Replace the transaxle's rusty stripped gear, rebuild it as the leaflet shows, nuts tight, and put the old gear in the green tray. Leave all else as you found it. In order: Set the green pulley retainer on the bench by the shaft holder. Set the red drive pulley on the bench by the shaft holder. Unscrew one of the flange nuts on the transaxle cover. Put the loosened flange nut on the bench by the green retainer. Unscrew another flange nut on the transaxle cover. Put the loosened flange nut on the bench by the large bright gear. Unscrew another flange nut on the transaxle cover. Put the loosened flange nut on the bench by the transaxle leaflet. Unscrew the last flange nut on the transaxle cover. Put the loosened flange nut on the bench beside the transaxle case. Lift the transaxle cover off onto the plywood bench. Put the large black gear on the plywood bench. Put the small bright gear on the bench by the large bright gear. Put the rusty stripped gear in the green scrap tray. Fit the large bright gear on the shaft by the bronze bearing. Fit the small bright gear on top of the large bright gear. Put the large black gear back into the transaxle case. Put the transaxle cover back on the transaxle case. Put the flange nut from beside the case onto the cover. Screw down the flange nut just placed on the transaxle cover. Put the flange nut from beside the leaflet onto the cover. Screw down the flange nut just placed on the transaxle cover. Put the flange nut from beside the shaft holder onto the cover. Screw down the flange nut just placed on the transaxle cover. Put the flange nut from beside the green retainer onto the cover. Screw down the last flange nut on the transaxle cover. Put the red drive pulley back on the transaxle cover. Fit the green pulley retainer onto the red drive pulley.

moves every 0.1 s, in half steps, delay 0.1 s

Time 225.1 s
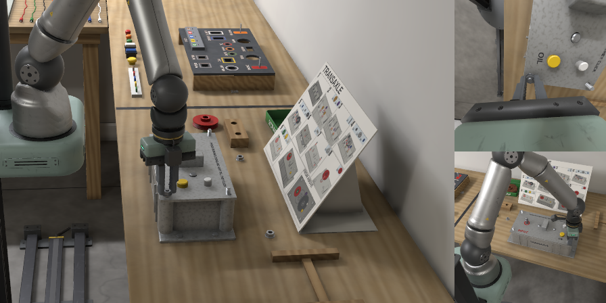C527 R477711611500600500596500529016e444589666

R500504502500616500500
R500504502500616500500
R500504502500614500500
R502504501500614500500
R502504501500616500500
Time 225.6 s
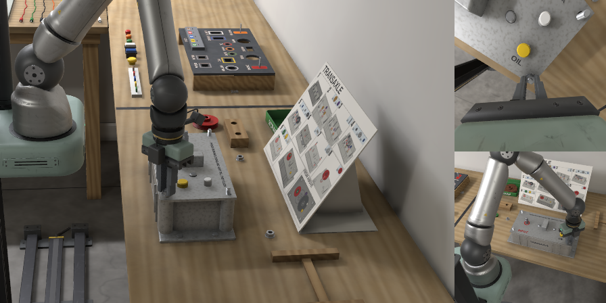C527 R477711611500600500577500436016e452593675

R502504501500616500500
R502504501500608500511
R502504500500566500500
hold
R500500500500504500500
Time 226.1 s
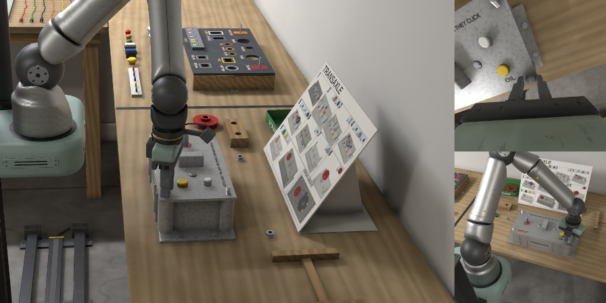C527 R477712612500600500484500401027e460600682

R500500500500492500500
R500500500500452500500
R498498500500408500500
R500498500500390500500
R500500500500388500500e470478472
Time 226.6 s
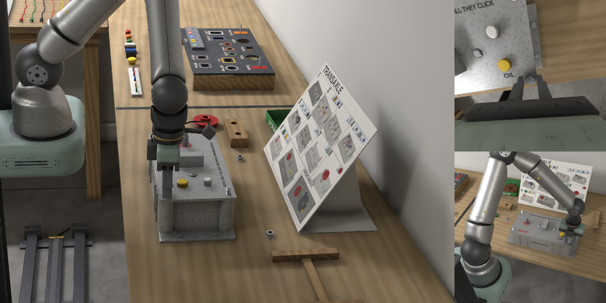C527 R477712612500600500519500402027e457597679

R500500500500386500500
R500498500500386500500
R500498500500388500500
R502500500500388500500
R500500500500388500500
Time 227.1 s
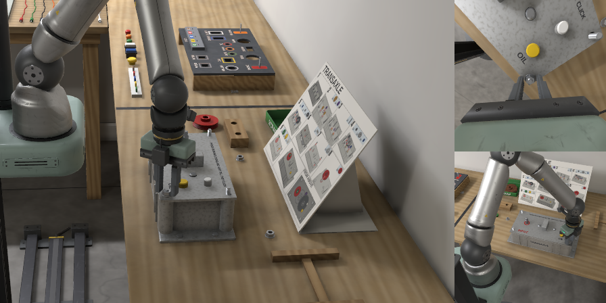C527 R477712612500600500596500471027e448591671

R500500500500386500500
R500498500500386500500
R500498500500388500500
R500500500500388500500
R500500500500386500500
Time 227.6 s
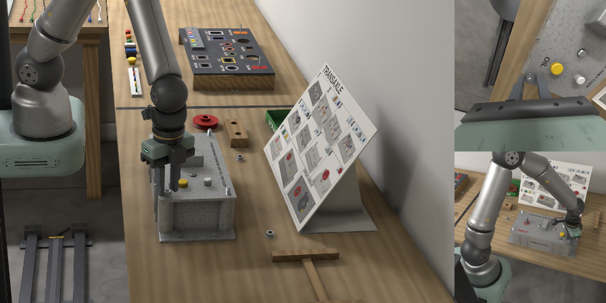C527 R477712612500600500570500571027e440588663

R500500500500388500500
R500498500500388500500
R500500500500386500500
R500500500500386500500
R500500500498386500500
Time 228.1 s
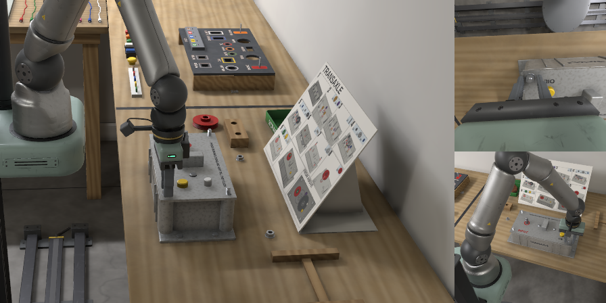C527 R477712612500600500469500595027e434587656

R500500500498388500500
R500500500500388500500e488500485
R500498500500386500500
R500500500500386500500
R500500500500396500500
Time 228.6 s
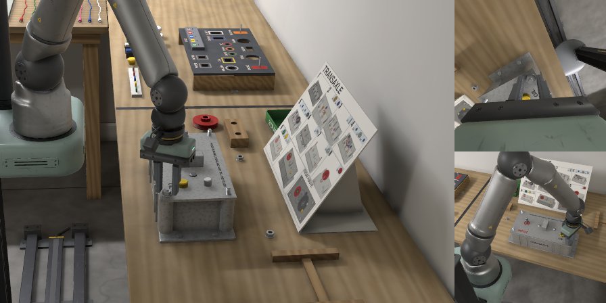C527 R477711612500600500401500516027e430586651

R500500500500436500500
R500500502500478500500
hold
hold
R500500500500500500473
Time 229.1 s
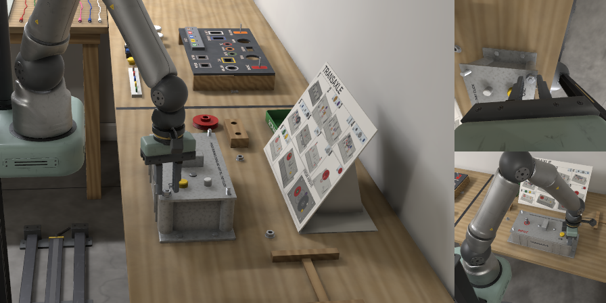C527 R477711612500600500406500466027e427586648

hold
hold
hold
R502500500500508500500
R502500500500548500500
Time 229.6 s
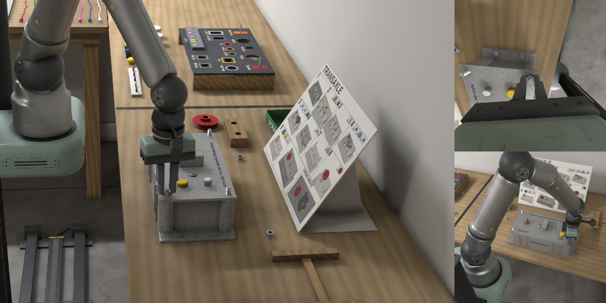C527 R477711612500600500406500467016e427586648

R502500500500592500500
R502500500500610500500
R502500500500616498500
R502500500500616498500
R502500500500614500500
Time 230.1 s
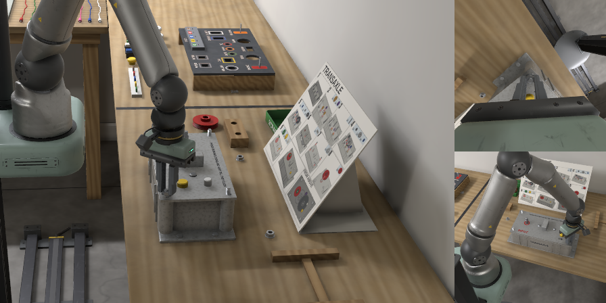C527 R477711612500600500416500554016e431586652

R502500500500614500500
R500500500500612500500
R500500500500612500500
R500500500500614500500
R500500500500614498500
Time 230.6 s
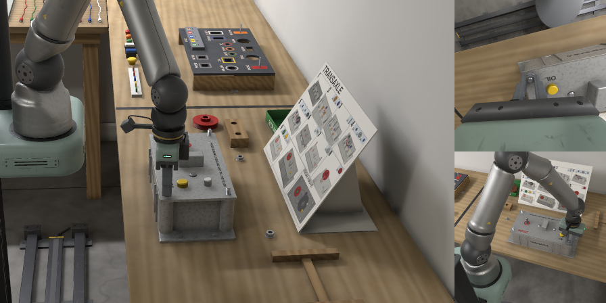C527 R477712612500600500508500600016e436587658

R500500500500614498500
R500500500500614500500
R500500502500612500500
R500500502500612500500e528510530
R500500502500614500500
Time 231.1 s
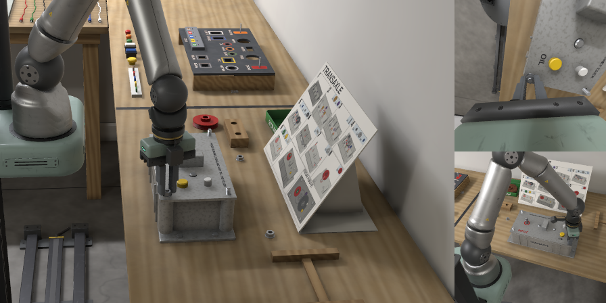C527 R477712611500600500592500538016e442588665

R500500502500614500500
R500500502500612500500
R500500502500612500500
R500500502500614498500
R500500502500614498500
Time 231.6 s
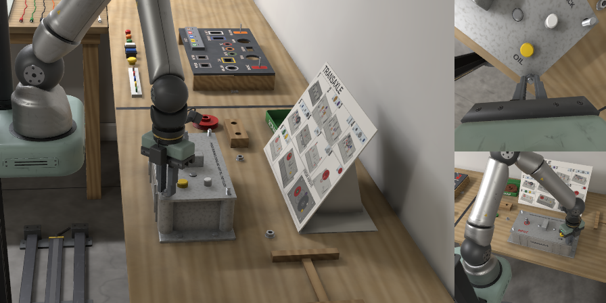C527 R477712611500600500577500436016e450592673

R500500502500612500500
R502500501500612500500e538530536
R502500500500606498511
R502500500500566500500
R498502500500522500500
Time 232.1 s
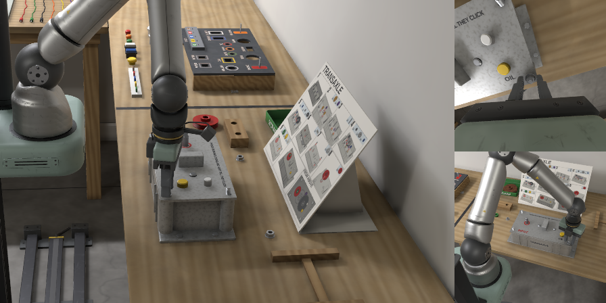C527 R477711612500600500486500401027e459599682

hold
R498500500500490500500
R500500500500450500500
R500500500500408500500
R500500500500390500500
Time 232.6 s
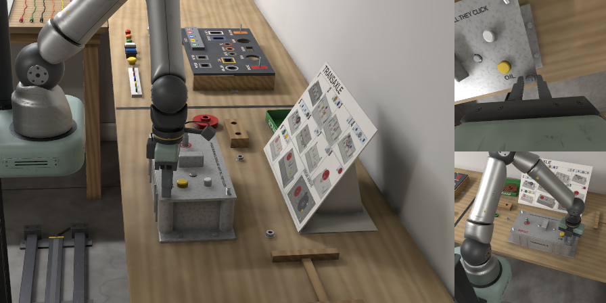C527 R477712612500600500508500400027e458598681

R501500498500388500500
R500498498500386500500
R500498500500386500500
R500500502500388500500
R500500500500388500500
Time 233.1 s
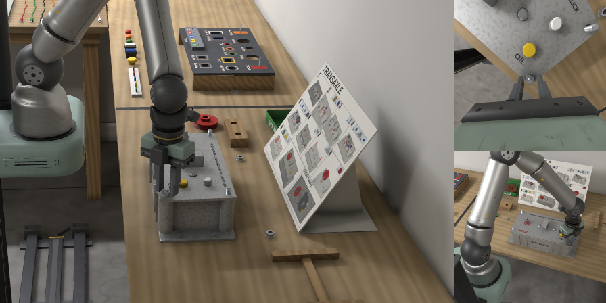C527 R477712612500600500592500461027e449592672

R500500500500386500500
R500500500500388500500
R500500500500388500500
R500500500500388500500e482494480
R500500500498386500500
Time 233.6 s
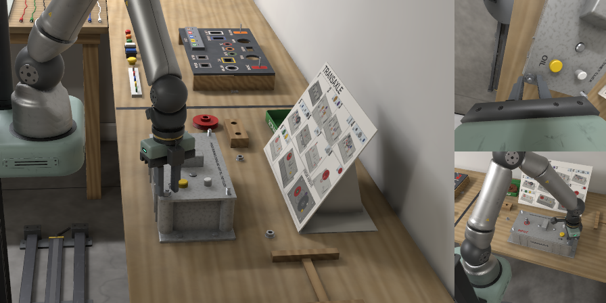C527 R477712612500600500584500554027e441588664

R502500501498386500500
R500498500500386500500
R500498500500388500500
R500500500500388500500
R500502500500386502500
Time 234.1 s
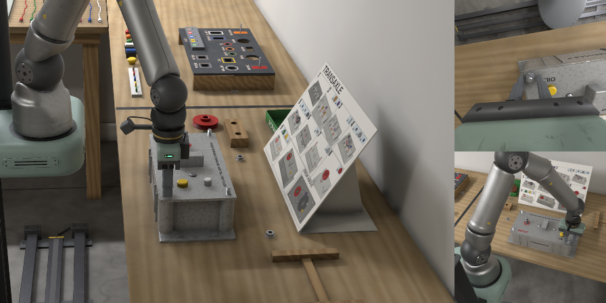C527 R477712612501600500479500598027e436587658

R500500500500388500500
R500500500500388500500
R500500500500388500500
R500500500500386500500
R498500500500386500500
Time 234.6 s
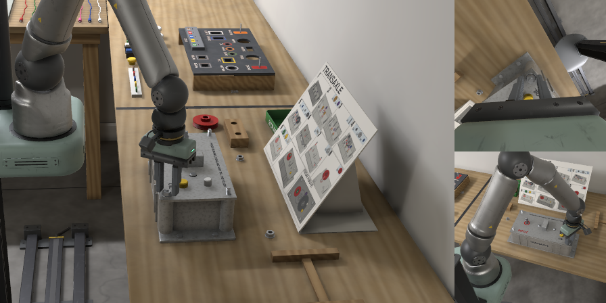C527 R477712612500600500404500527027e431586651

R500500500500394500500
R500500500500436500500
R500500500500480500500
hold
R500500500500500500500
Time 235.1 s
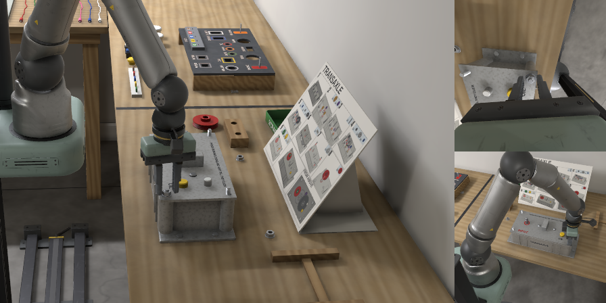C527 R477712612500600500406500466027e427587647

R500500500
R500500500500500500473
hold
hold
hold
R502500501500508498500
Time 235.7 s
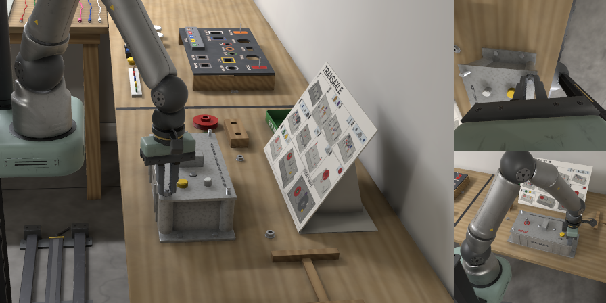C527 R477712611499600500406500466016e427587647

R502500501500550498500
R502500501500592500500
R502500501500610500500
R502500501500614500500
R502500501500614500500
